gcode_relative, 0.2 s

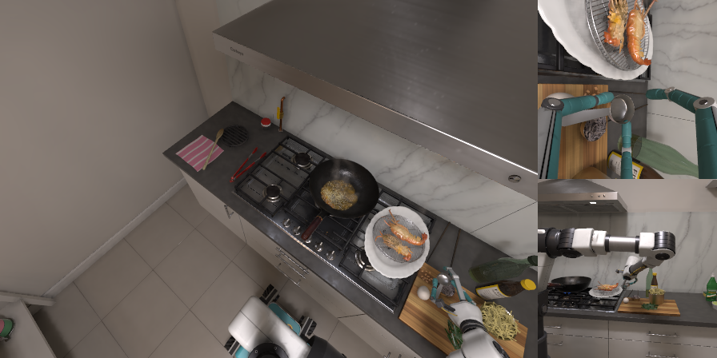R 554 -375 154, 77 23 -59, 62 -47 63, 52, tips 0 -30 200, 33 19 199, -26 13 199. Base. Camera 30 32 1074, 42 34 -84, 63 -78 -1

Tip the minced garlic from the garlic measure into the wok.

G91 G1 X-7.3 Y-28.2 Z-18.6 A4.6 B3.5 C-5.4 S37.2
